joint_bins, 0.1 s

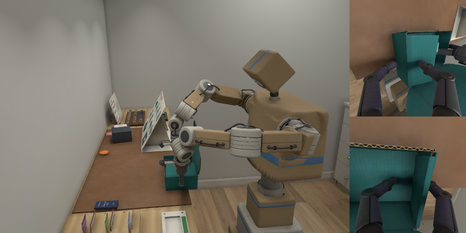R joints 113 -10 -126 63 -67 34 -108, 458 -91 27, 0 -8 -100, 0 -100 8, 48, tips 0 -32 146, 0 33 147. L joints 107 31 -109 86 -46 33 -113, 461 108 81, -1 -60 -80, -1 -80 60, 47, tips 0 31 145, 0 -33 146. Torso joints 460. Base. Camera 560 1185 693, -7 -95 -30, -100 8 -3

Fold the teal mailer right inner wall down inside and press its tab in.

128 128 128 128 128 128 128 118 128 128 128 128 128 128 133 114 125 122 119 127 133 103 128 129 128 128 128 128 128 128 128 128
